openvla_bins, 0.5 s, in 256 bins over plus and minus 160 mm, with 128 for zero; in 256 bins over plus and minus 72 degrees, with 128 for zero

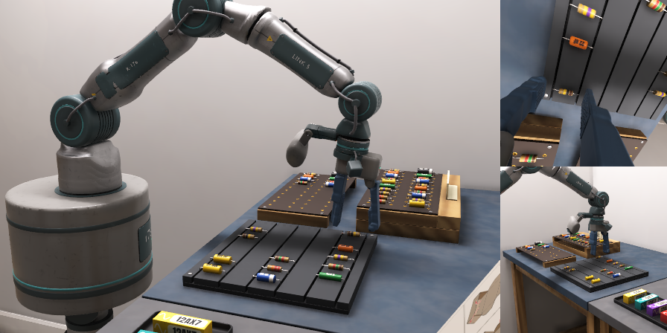R 186 110 1088, -11 96 27, -93 -20 32, 60. Camera 394, -1 -97 -23

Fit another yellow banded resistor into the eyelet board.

129 143 138 128 128 128 171
